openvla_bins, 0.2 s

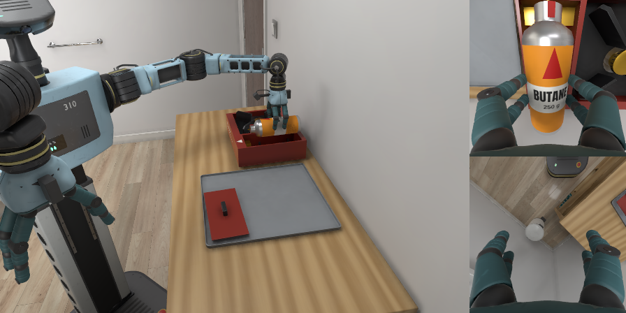R -257 120 474, 5 85 52, 60 -44 67, 112, tips 19 -66 131, 19 66 131, -19 66 131, -19 -66 131. L 162 -133 1227, 5 85 52, -15 -50 85, 55, tips 18 35 130, 19 -36 131, -19 -37 131, -19 35 131. Camera 685, -5 -85 -52

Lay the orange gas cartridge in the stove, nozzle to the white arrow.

128 128 128 128 128 128 255 128 128 128 128 128 128 128 128 128 128 128 128 128 128 129 128 128 128 92 128 128 128 128 128 128 128 128 128 128 128 128
